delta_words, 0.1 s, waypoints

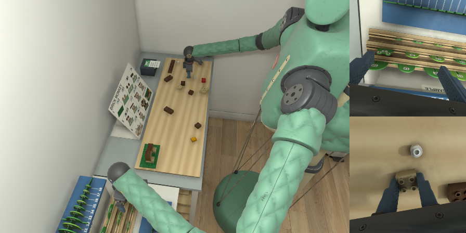R 95 1321 1522, 0 100 0, 0 0 -100, 31. L -212 1083 458, 0 100 0, -23 0 -97, 110. Base. Camera 2112, -1 77 64, 100 1 0

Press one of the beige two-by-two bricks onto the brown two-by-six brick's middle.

R left 1 up 14 near 3 tipaway 0 close 31 L right 0 tipaway 0 B500501500
